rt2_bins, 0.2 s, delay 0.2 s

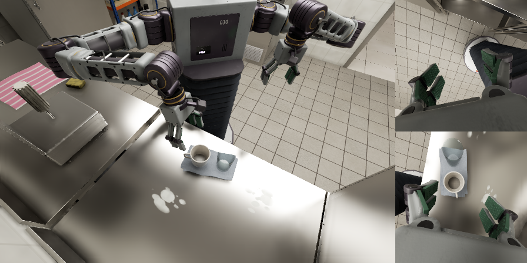R 527 -209 217, 20 18 -96, 71 -71 1, 98. L 370 188 251, 0 -1 -100, -18 -98 1, 90. Camera 847 -264 705, -55 15 -82, 24 97 2

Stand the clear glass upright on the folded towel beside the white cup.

0 122 107 135 129 129 127 27 128 128 128 128 128 128 49
